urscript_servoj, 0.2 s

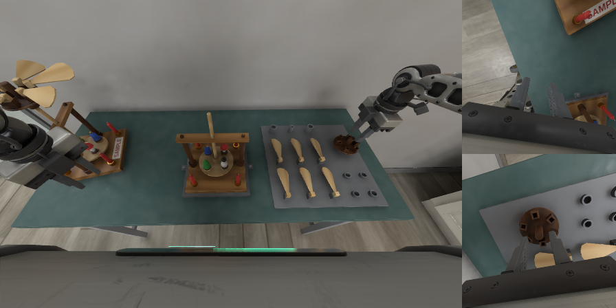R joints 76 63 -91 72 -92 75 -81, 475 -455 907, 0 0 -100, -100 0 0, 36. L joints 87 97 -96 135 -96 83 -79, 270 360 982, 0 0 -100, 89 -46 0, 34. Torso joints 474. Base. Head 0 57. Camera 110 0 1334, 55 0 -84, 0 -100 0
servoj([1.3208, 1.1055, -1.5841, 1.2594, -1.6060, 1.3099, -1.4154]) # right
rq_move(172) # right
servoj([1.5229, 1.6976, -1.6797, 2.3539, -1.6786, 1.4535, -1.3858]) # left
rq_move(177) # left
set_torso([0.474])
set_base([0.000, 0.000, 0.0000])
set_head([0.0013, 0.9939])

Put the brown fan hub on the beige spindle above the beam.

servoj([1.3170, 1.1049, -1.5851, 1.2595, -1.6078, 1.3048, -1.4134]) # right
set_base([0.000, 0.000, 0.0001])
